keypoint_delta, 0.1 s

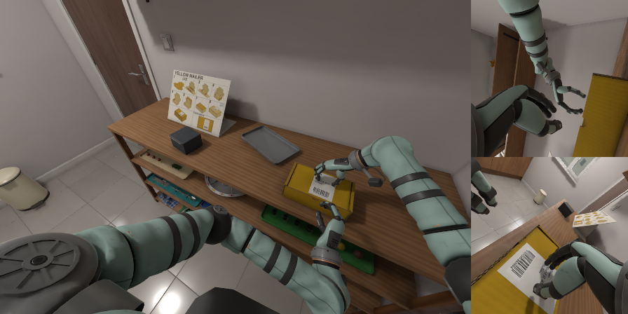R 307 479 381, 1 100 1, -82 0 57, 38, tips 13 14 104, 18 63 105, 3 66 106. L 241 462 257, 2 36 93, -47 82 -31, 15, tips 12 -26 105, 18 -53 105, 3 -53 105. Base. Head 23 39. Camera 1427, -2 68 73, 100 3 0

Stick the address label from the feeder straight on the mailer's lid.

R498505495495501501502501496t500501500i500500500m500498499 L500500500498504498502496501t500501500i500500500m500500500 B500500500 E499500
